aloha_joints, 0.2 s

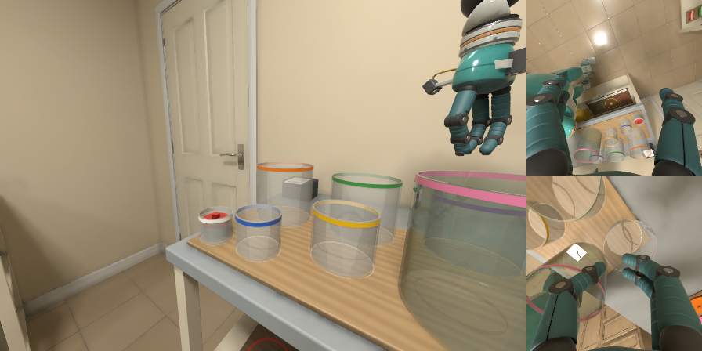R joints 78 135 -69 118 -64 87 -68, 234 -520 1082, -3 -2 -100, -31 -95 2, 22, tips 0 -21 146, 12 19 146, -12 19 147. L joints 134 79 -83 94 -55 113 44, 392 271 1269, 0 0 -100, 100 -8 0, 126, tips 0 75 145, 12 -74 147, -12 -74 147. Torso joints 474. Base. Head -35 10. Camera 188 -51 1083, 81 -57 -18, -57 -82 0
[2.337, 1.384, -1.443, 1.634, -0.965, 1.968, 0.775, 1.00, 0.000, 0.075, 0.145, 0.012, -0.074, 0.147, -0.012, -0.074, 0.147, 1.364, 2.362, -1.198, 2.062, -1.117, 1.520, -1.188, 0.18, 0.000, -0.021, 0.146, 0.012, 0.019, 0.146, -0.012, 0.019, 0.147, 0.474, 0.000, 0.000, 0.000, -0.611, 0.176]

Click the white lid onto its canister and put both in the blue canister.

[2.343, 1.387, -1.441, 1.645, -0.960, 1.969, 0.786, 1.00, 0.000, 0.075, 0.145, 0.012, -0.074, 0.147, -0.012, -0.074, 0.147, 1.367, 2.374, -1.206, 2.065, -1.116, 1.515, -1.198, 0.18, 0.000, -0.021, 0.146, 0.012, 0.019, 0.147, -0.012, 0.019, 0.147, 0.474, -0.027, -0.014, -0.071, -0.611, 0.176]
